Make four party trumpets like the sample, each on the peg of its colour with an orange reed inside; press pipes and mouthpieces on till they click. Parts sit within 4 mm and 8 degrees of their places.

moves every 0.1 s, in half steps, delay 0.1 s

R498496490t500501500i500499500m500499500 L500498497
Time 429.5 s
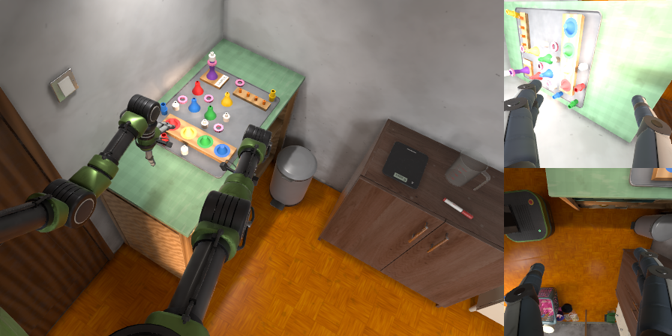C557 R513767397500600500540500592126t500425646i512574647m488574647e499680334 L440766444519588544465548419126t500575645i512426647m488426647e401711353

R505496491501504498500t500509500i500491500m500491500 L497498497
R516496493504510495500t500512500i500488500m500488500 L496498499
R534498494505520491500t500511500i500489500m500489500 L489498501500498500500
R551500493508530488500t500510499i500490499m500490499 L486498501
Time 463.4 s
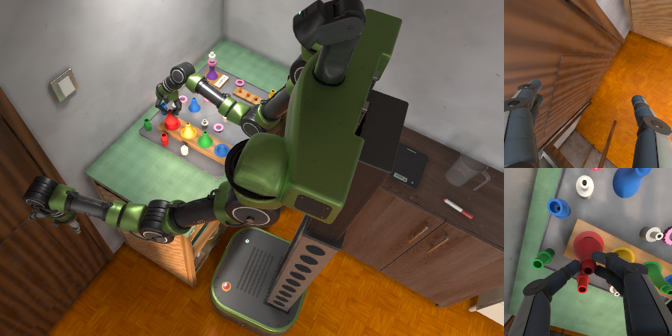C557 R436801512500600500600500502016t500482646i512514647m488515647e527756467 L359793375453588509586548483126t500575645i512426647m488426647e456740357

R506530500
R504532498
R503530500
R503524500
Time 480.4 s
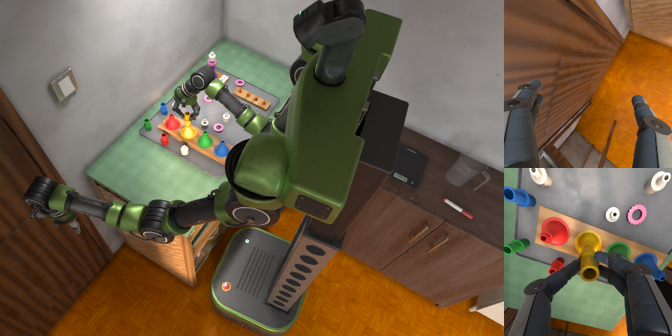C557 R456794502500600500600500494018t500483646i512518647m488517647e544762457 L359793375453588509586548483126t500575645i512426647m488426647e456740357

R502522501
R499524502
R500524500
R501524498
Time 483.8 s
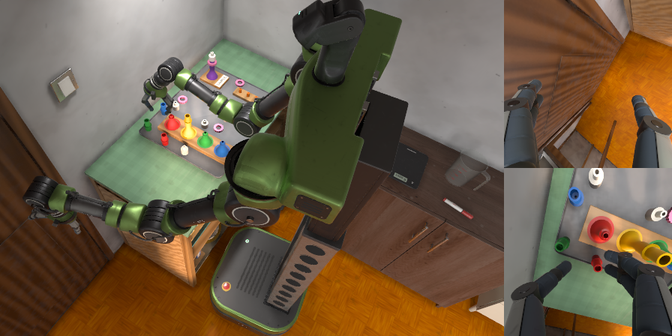C557 R425792506501600500600499494048t500467646i512532647m488532647e518752467 L359793375453588509586548483126t500575645i512426647m488426647e456740357

R430566509
R454556505
R476544503
R492528501
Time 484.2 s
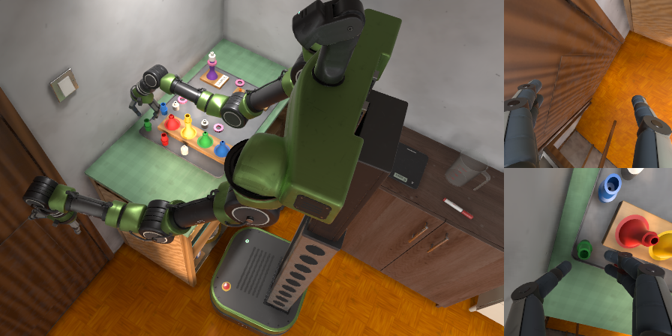C557 R411804508501600500600499494048t500467646i512532647m488532647e507744471 L359793375453588509586548483126t500575645i512426647m488426647e456740357

hold
hold
hold
R504518501t500505500i500495500m500495500
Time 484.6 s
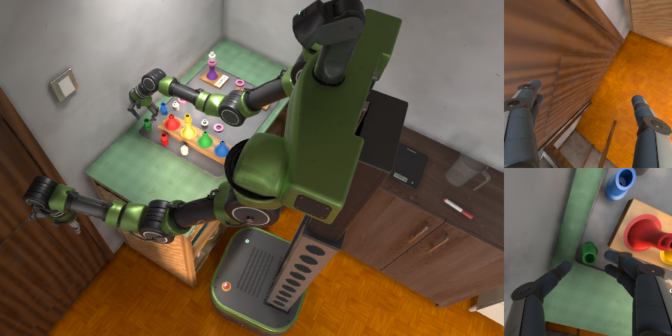C557 R409807508500600500600500494048t500467646i512532647m488532647e506743471 L359793375453588509586548483126t500575645i512426647m488426647e456741357

R504534501500502500500m500494500
R504546501t500506500i500495500
R503544500t500506500i500495500m500494500
R503534500t500506500i500495500m500494500
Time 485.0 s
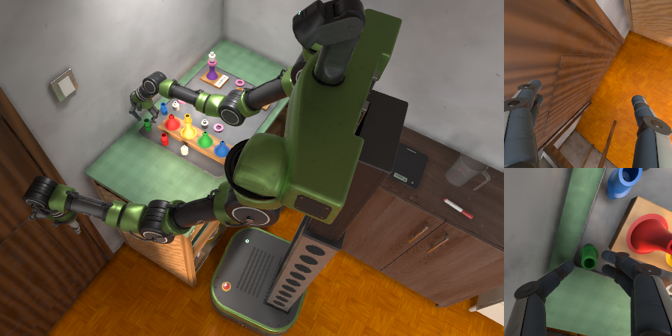C557 R410812508500600500600500494039t500472646i512527647m488527647e506743471 L359793375453588509586548483126t500575645i512426647m488426647e456740357

R503524500t500506500i500495500m500494500
Rt500506500i500495500m500494500
Rt500506500i500495500m500494500
Rt500506500i500495500m500494500
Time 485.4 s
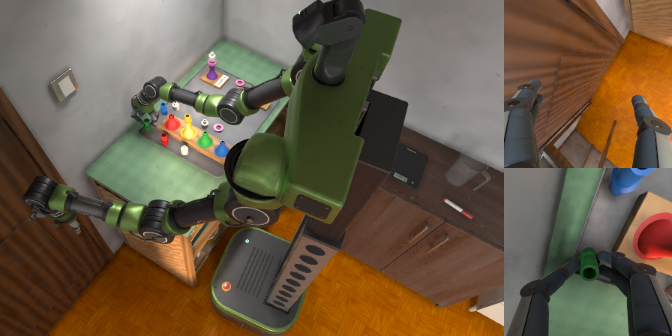C557 R410817508500600500600500494025t500479646i512522647m488521647e505742472 L359793375453588509586548483126t500575645i512426647m488426647e456740357

Rt500506500i500495500m500494500
Rt500501500i500495500m500493500
R503494500t500503499i500498500m500497499
R503476500t500506497i500496498m500495497
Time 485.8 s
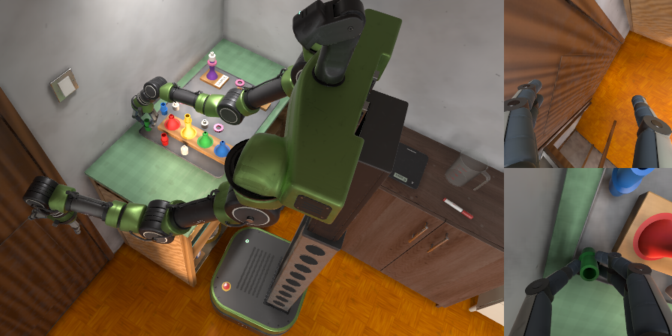C557 R410817508500600500600500494018t500482647i512518647m488517648e505742472 L359793375453588509586548483126t500575645i512426647m488426647e456740357

R506454500t500507497i500497498
R515424497
R531402492m500494498
R550392487
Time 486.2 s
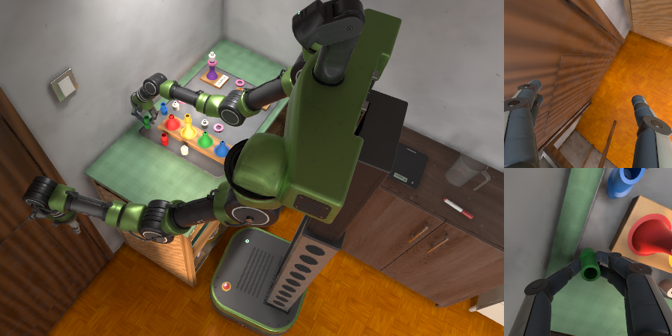C557 R410811508500600500600500494017t500484645i512518647m488518647e507744471 L359793376453588509586548483126t500575645i512426647m488426647e456740357

R568392482
R586402479
R597414475
R608428471
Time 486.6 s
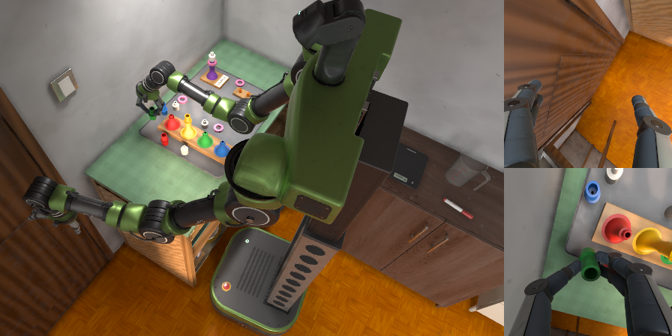C557 R420793505499600501600501494017t500484645i512519647m488518647e516751467 L359793375453588509586548483126t500575645i512426647m488426647e456740357

R617440471
R624454469
R627466468
R628480467
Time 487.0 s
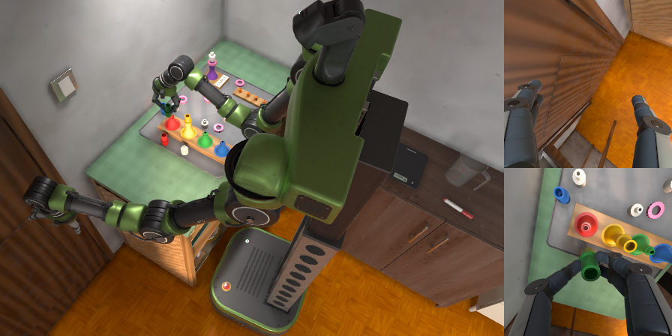C557 R439782500499600501600501493017t500484645i512519647m488518647e530758462 L359793375453588509586548483126t500575645i512426647m488426647e456740357

R629494468
R627516468
R620534470
R597554475
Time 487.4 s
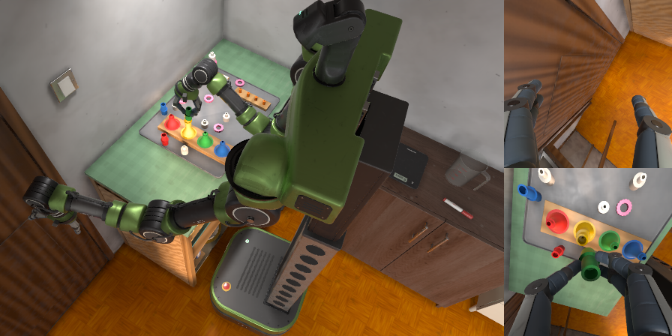C557 R461780495499600501600501493017t500484645i512519647m488518647e546763455 L359793375453588509586548483126t500575645i512426647m488426647e456740357

R571564481
R542564488
R521552494
R507532498
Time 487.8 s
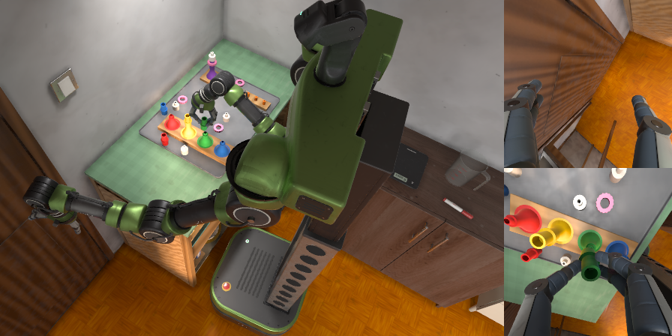C557 R474790491500600500600500494017t500484645i512519647m488518647e561764446 L359793375453588509586548483126t500575645i512426647m488426647e455740357

hold
hold
R503500500
hold
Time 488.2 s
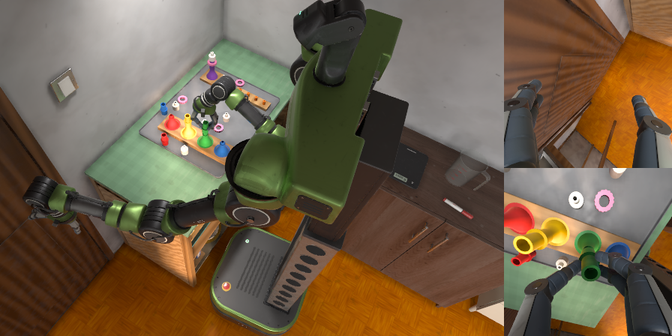C557 R475794491500600500600500494017t500484645i512519647m488518647e563764445 L359793375453588509586548483126t500575645i512426647m488426647e455740357

hold
R503502500
R503504500
R503510500
R503516500
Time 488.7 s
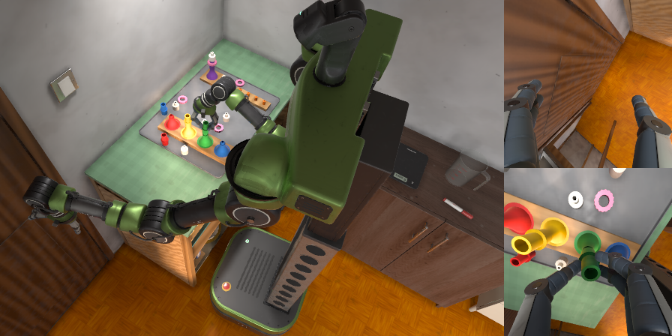C557 R475795491500600500600500494017t500484645i512519647m488518647e563764445 L359793375453588509586548483126t500575645i512426647m488426647e455740357

R500522500
R500526500
R500526500
R501526498
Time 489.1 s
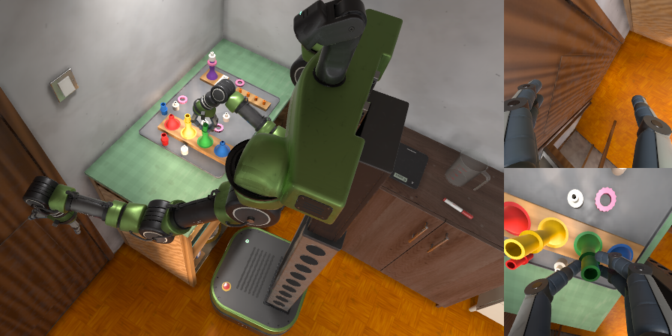C557 R475798491500600500600500493017t500484645i512518647m488518647e563764445 L359793375453588509586548483126t500575645i512426647m488426647e455740357

R503526500
hold
R502516501
R503508500
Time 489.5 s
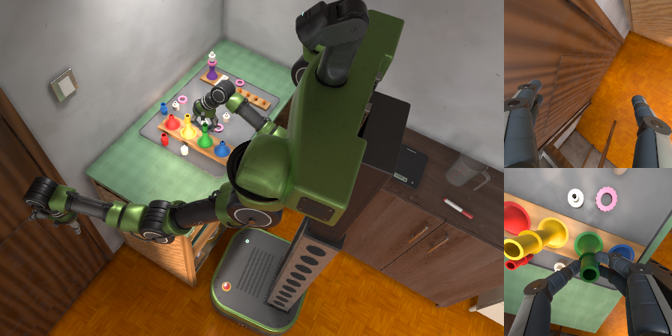C557 R475799491500600501600500494017t500484645i512518646m488518646e563763445 L360793375453588509586548484126t500575645i512426647m488426647e455740357

R503502500
R503498500
hold
hold
